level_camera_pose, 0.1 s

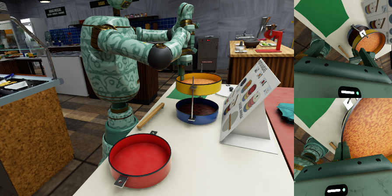R 167 258 888, 1 100 -1, 62 -2 -78, 3. L 229 125 1041, 0 98 -22, 27 -21 -94, 110. Base. Camera 446, -3 38 93, 100 7 0
R542564472501600499562498422003 L557531510500598478527479406110 B500500500

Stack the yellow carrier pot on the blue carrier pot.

R542574472502600497562496422000
